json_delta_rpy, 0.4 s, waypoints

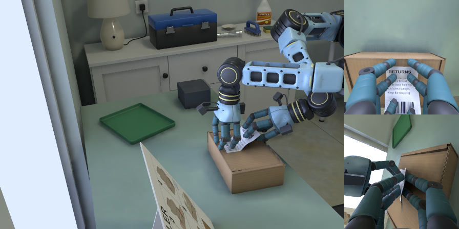R 548 27 109, 79 -40 -47, -58 -21 -79, 0, tips 19 -2 129, 19 14 129, -19 6 131, -19 -8 131. L 621 25 86, 8 -1 -100, -5 -100 0, 22, tips 19 19 131, 19 -19 131, -19 -18 131, -19 20 131. Base. Camera 968 875 661, -20 -87 -46, -97 25 -6

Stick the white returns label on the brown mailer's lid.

{"right": {"position": {"x": 1.0, "y": -0.1, "z": -0.4}, "rotation": {"roll": -0.1, "pitch": -0.8, "yaw": 0.0}, "grip": 0.17, "thumb": {"thumb_x": 0.0, "thumb_y": -13.1, "thumb_z": 1.3}, "index": {"index_x": 0.0, "index_y": 6.0, "index_z": 1.2}, "middle": {"middle_x": 0.0, "middle_y": 13.9, "middle_z": -0.2}, "ring": {"ring_x": 0.0, "ring_y": -8.0, "ring_z": -0.1}}, "left": {"position": {"x": 0.7, "y": -0.7, "z": -8.2}, "rotation": {"roll": 0.1, "pitch": -0.4, "yaw": -0.6}, "thumb": {"thumb_x": 0.0, "thumb_y": -0.2, "thumb_z": -0.1}, "index": {"index_x": 0.0, "index_y": -0.1, "index_z": -0.1}, "middle": {"middle_x": 0.0, "middle_y": -2.4, "middle_z": 1.8}, "ring": {"ring_x": 0.0, "ring_y": -1.1, "ring_z": 1.9}}, "base": {"forward": 0.4, "left": 0.1, "turn_left": 0.0}}
